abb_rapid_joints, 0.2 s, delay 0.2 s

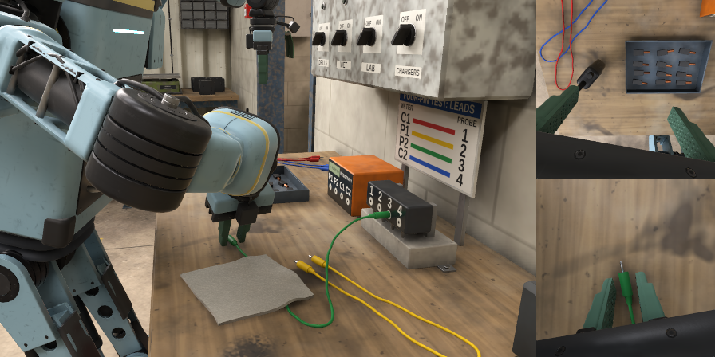R joints 82 40 -96 118 83 -61 -43, 315 -75 15, -20 37 -91, 88 47 0, 26. L joints 7 129 6 119 124 -70 28, 358 393 280, 0 0 -100, 0 -100 0, 110. Torso joints 489. Base. Camera 405 -868 363, -3 96 -28, 100 3 0
T_ROB_R: MoveAbsJ [82.5,40.4,-96.0,117.8,82.8,-61.3,-43.2], vmax, fine, tool0;
T_ROB_R: g_MoveTo 25.9;
T_ROB_L: MoveAbsJ [6.6,129.3,6.3,118.9,124.1,-69.6,27.7], vmax, fine, tool0;
T_ROB_L: g_MoveTo 110.0;
Set_torso [489.3];
Set_base [0.0,0.0,0.0];

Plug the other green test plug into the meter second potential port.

T_ROB_R: MoveAbsJ [82.4,40.4,-96.1,117.8,82.7,-61.2,-43.3], vmax, fine, tool0;
T_ROB_R: g_MoveTo 0.0;
